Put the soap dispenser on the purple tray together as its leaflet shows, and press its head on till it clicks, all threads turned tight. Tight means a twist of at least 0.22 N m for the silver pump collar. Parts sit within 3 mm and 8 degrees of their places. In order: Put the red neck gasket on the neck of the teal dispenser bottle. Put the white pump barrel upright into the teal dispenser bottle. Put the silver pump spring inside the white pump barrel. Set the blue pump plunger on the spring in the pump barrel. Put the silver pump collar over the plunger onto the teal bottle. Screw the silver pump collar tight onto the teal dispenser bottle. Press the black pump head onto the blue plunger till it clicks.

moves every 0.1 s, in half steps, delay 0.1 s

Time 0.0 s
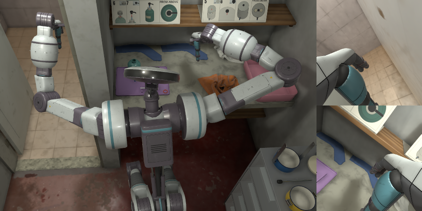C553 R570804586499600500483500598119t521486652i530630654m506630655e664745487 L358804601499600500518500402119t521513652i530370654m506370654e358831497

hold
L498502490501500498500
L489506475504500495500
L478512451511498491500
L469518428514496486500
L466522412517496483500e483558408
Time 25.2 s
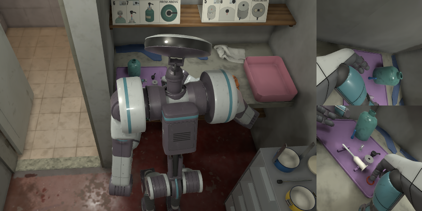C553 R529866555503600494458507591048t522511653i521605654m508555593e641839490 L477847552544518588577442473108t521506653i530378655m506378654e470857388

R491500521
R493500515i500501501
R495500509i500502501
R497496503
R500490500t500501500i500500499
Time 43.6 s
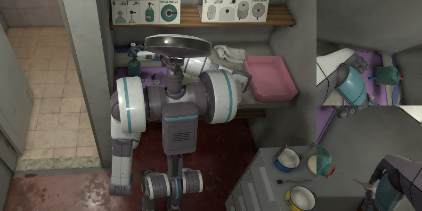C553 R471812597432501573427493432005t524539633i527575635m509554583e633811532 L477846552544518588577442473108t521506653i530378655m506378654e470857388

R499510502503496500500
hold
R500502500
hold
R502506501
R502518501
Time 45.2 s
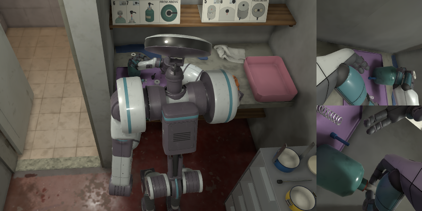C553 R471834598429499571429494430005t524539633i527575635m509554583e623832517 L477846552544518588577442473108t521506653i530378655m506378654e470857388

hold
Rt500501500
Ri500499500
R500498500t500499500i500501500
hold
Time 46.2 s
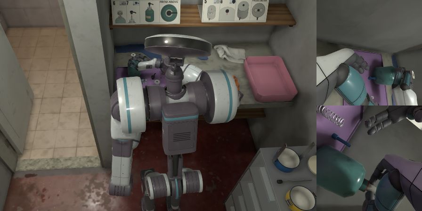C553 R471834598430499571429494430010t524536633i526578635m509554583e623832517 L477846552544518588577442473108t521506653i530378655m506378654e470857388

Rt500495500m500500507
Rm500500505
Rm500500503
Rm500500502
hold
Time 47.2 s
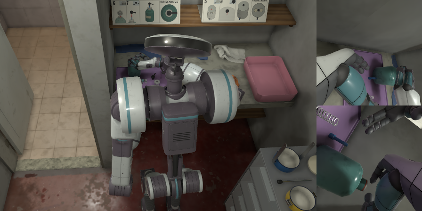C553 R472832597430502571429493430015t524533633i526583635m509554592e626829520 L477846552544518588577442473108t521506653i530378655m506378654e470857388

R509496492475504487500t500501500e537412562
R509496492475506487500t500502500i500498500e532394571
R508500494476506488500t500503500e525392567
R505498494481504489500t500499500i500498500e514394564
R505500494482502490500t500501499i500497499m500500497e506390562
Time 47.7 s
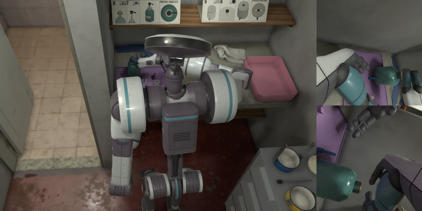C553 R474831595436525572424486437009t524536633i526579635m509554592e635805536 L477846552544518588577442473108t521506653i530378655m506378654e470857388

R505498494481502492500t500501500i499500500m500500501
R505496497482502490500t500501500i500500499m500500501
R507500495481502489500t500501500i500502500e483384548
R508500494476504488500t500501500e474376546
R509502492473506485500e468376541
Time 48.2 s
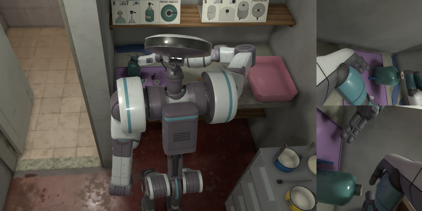C553 R476832594441542569421483442008t524537633i526577635m509554593e634775551 L477846552544518588577442473108t521506653i530378655m506378654e470857388

R511506493472506484500
R514510493467508480500
R516518487458510475500
R521528484452512473500
R527546481449512473500
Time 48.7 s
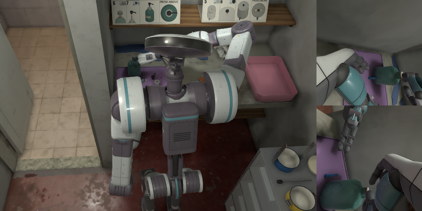C553 R480835591454569555414480453008t524538633i526578635m509554593e624745559 L477846552544518588577442473108t521506653i530378655m506378654e470857388

R529556480449512473500
R531562479448512472500
R528562479451510472500
R527562481454510474500
R523552485463510479500
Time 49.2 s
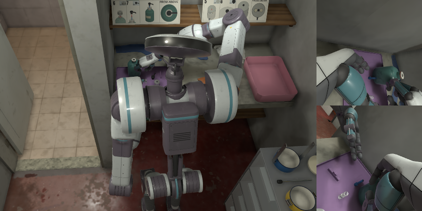C553 R489852583479596519405484472008t524538633i526578635m509554593e611733563 L477846552544518588577442473108t521506653i530378655m506378654e470857388

R516536490473506485500e474512507
R508520494485502490500e483510504
R505510497e490504502
R501502498498500499500e497498500
R498500499
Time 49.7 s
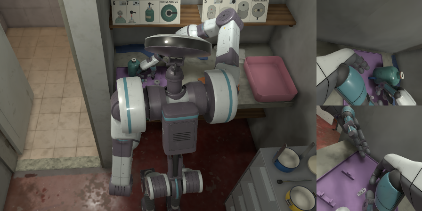C553 R493861580491600498402491480008t524538633i526578635m509554593e604735565 L477846552544518588577442473108t521506653i530378655m506378654e470857388

hold
R500504497
R501512493
R502520488
R501522490
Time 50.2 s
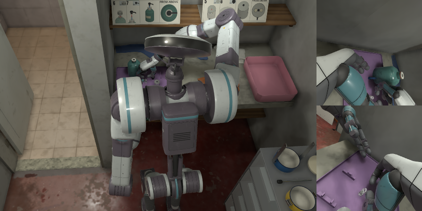C553 R493862579491600498402491480008t524538633i526578635m509554593e604736565 L477846552544518588577442473108t521506653i530378655m506378654e470857388

R501522493t500503500i500497500
R501520498t500505500i500496500
R500516500i501496500
Rt500503500i501496500
Rt500502500i501496500
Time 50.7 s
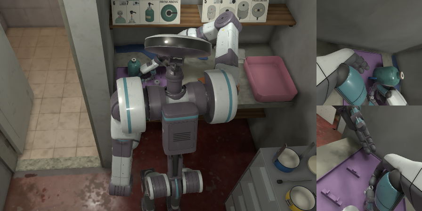C553 R493867577491600498402491480002t524542633i527575635m509554593e603740565 L477846552544518588577442473108t521506653i530378655m506378654e470857388

Rt500503500i500496500
Rt500499499i500500499m500500499
R500492500500502500500m500500497
R499478502500504500500
R496458505500506500500t500502500i500498501m500500497
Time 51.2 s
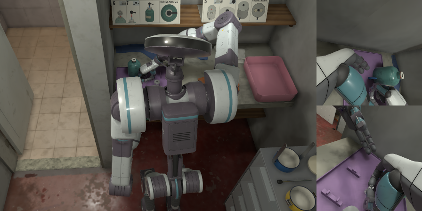C553 R493867577491600498402491481001t524542633i527573635m509554591e603740565 L477847552544518588577442473108t521506653i530378655m506378654e470857388

R491436508500510500500i500498500
R483418517500516500500
R475408524500522500500m500500499
R470408527500526500500
R466410531500528500500
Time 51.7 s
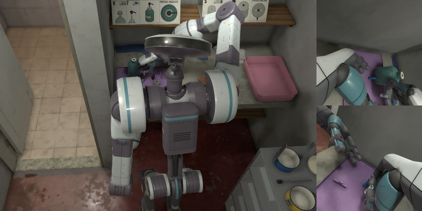C553 R490849581490600499401490493000t524543633i527572635m509554588e601722563 L477846552544518588577442473108t521506653i530378655m506378654e470857388

R462424536500532500500
R461446538500534500500
R460470539501536498500
R458488541501538498500
R462500536500534500500
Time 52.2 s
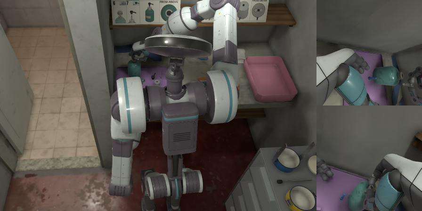C553 R480831591491600502403491524000t524543633i527572635m509554588e587702559 L477847552544518588577442473108t521506653i530378655m506378654e470857388

R473506527502526501500
R483506517503516500500
hold
R499500502
hold
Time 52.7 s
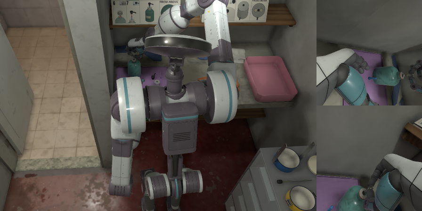C553 R473832597491600504410491543000t524543633i527572635m509554588e574697557 L477846552544518588577442473108t521506653i530378655m506378654e470857388

hold
R498506499
R500510497
R500508497
hold
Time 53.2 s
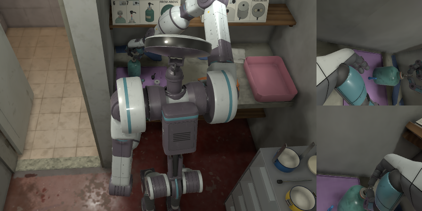C553 R473833597491600504410491543000t524543633i527572635m509554588e574698558 L477847552544518588577442473108t521506653i530378655m506378654e470857388

hold
R500504500499500502500
R500506500
R500510500
R499510502
R500514500
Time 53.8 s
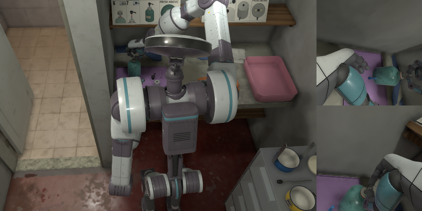C553 R473834597491600503410490543000t524543633i527572635m509554588e575700558 L477846552544518588577442473108t521506653i530378655m506378654e470857388

R500516500
hold
hold
hold
hold
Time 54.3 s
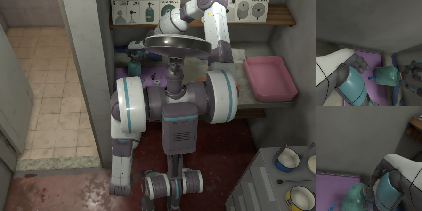C553 R473837597491600503410490543000t524543633i527572635m509554588e575702559 L477846552544518588577442473108t521506653i530378655m506378654e470857388

Ri500499500
Rt500501500i500499500
R500498500t500499500i500501500
hold
R500492500t500499500i500501500
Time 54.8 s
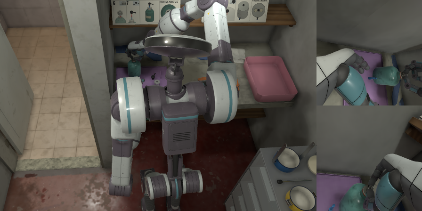C553 R473837597491600503410490543001t524542634i527573635m509554588e575702559 L477846552544518588577442473108t521506653i530378655m506378654e470857388

R500486500t500498500i500501500
R500478500i500502500
R500474500m500500501
R500476500i499502500m500500503
R500484500498500499500m500500504
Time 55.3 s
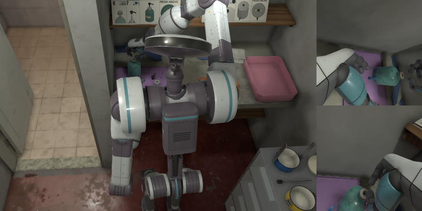C553 R473832597491599503410490543004t524540633i527575635m509554589e575699558 L477846552544518588577442473108t521506653i530378655m506378654e470857388

R500492500
Rm500500502
hold
hold
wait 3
Re510506503
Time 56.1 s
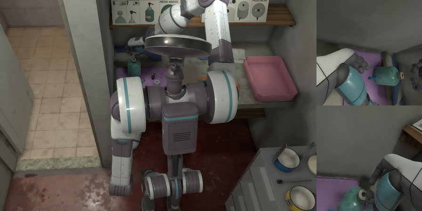C553 R473830597491600503410491543005t524540634i526576635m509554592e574696557 L477846552544518588577442473108t521506653i530378655m506378654e470857388

hold
Re515508504
hold
Re512510505
hold
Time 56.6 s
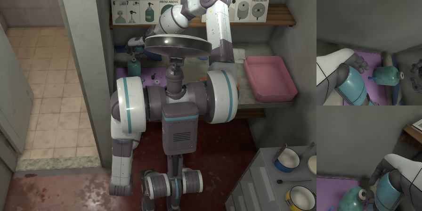C553 R473830597491600503410491543005t524540634i526576635m509554592e577698558 L477846552544518588577442473108t521506653i530378655m506378654e470857388

Re516512506
Re523514506
hold
Re519520508
Re529522509
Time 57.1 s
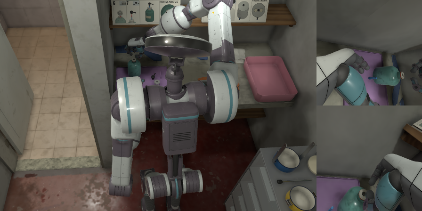C553 R473830597491600503410491543005t524540634i526576635m509554593e582702559 L477847552544518588577442473108t521506653i530378655m506378654e470856388

Re526526509
Re531532510
Re538538511
R500500500e542548512
Re551564514
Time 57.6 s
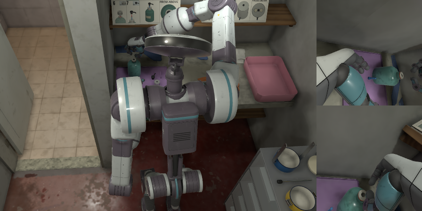C553 R473830597491600503410491543005t524540634i526576635m509554593e589708561 L477846552544518588577442473108t521506653i530378655m506378654e470856388

Re555570512
Re552576509
Re549584507
Re546592504
Re544596500
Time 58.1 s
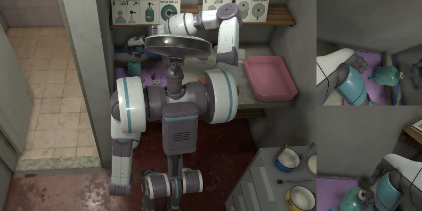C553 R473830597491600503410491543005t524540634i526576635m509554593e602727564 L477846552544518588577442473108t521506653i530378655m506378654e470857388

R500500500e537594497
Re529594493
Re523598491
Re519596487
Re513598485
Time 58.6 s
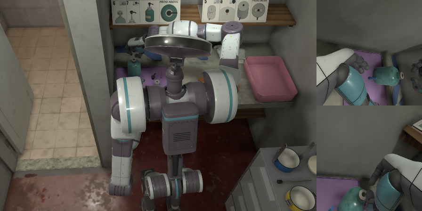C553 R473830597491600503410491543005t524540634i526576635m509554593e611753563 L477847552544518588577442473108t521506653i530378655m506378654e470856388

Re506576487
hold
hold
hold
R500502497
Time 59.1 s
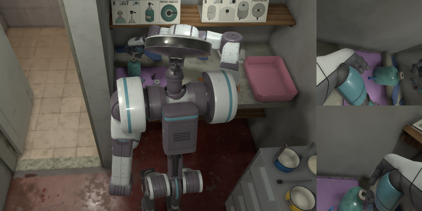C553 R473830597491600503410491543005t524540634i526576635m509554593e613768560 L477846552544518588577442473108t521506653i530378655m506378654e470857388

R502508488506496499500
R502518476511490499500
R502532457515482497500
R505540444521476497500
R506544443523474498500
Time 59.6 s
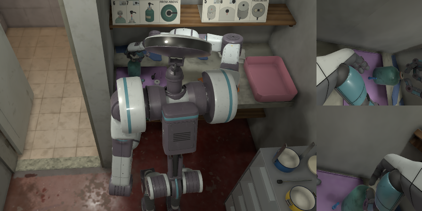C553 R473835591492599511406489533005t524540634i526576635m509554593e615770559 L477847552544518588577442473108t521506653i530378655m506378654e470857388

R505546450523474498500
R504548467523474498500
R504552480523474498500
R503554490524474496500e502514494
R502552494523476498500e500512497
